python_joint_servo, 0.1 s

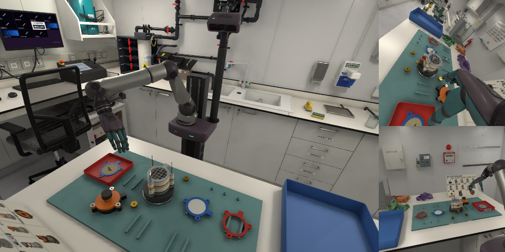R joints 4 39 -27 63 54 89 -103, 609 -61 205, 1 1 -100, 31 95 1, 96, tips 15 -11 123, 21 104 125, 4 105 126, -13 105 121, -28 102 104. Torso joints 695. Base. Camera 1087 473 661, -81 -35 -47, -43 90 6
arm.servo_j([0.065, 0.675, -0.468, 1.106, 0.939, 1.553, -1.804])
arm.gripper.move(0.096)
arm.move_thumb(0.015, -0.011, 0.123)
arm.move_index(0.021, 0.104, 0.125)
arm.move_middle(0.004, 0.105, 0.126)
arm.move_ring(-0.013, 0.105, 0.121)
arm.move_little(-0.028, 0.102, 0.104)
torso.move(0.695)
base.move(0.000, 0.000, 0.000)

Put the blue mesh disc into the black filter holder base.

arm.servo_j([-0.203, 0.508, -0.535, 1.347, 0.932, 1.220, -1.483])
arm.move_thumb(0.015, -0.011, 0.124)
arm.move_little(-0.028, 0.103, 0.103)
